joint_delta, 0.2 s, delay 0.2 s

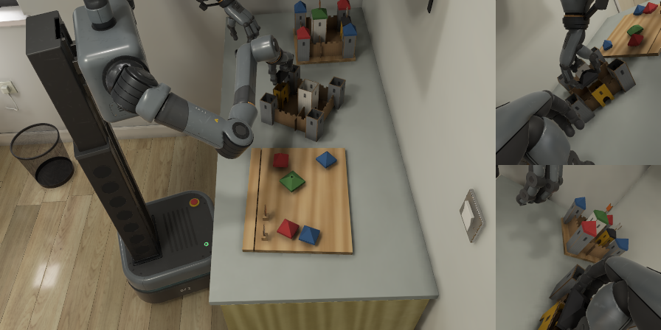R joints 46 33 -57 105 38 -66 32, 564 40 140, 0 0 -100, 76 65 0, 50, tips 16 13 124, 27 79 125, 6 80 125, -13 42 57. L joints 37 96 -50 132 86 -37 1, 488 231 192, 1 0 -100, -67 74 0, 45, tips 17 -16 123, 26 -78 124, 6 -78 124, -15 -78 121. Torso joints 699. Base. Camera 155 -1202 1232, 13 63 -77, 95 -29 -8

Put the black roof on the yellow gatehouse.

R488493490484480518501485t500511499i499494499m500494499r500500500 L500500500500500500500501t500500500i500500500m500500500r500499500 B500500500
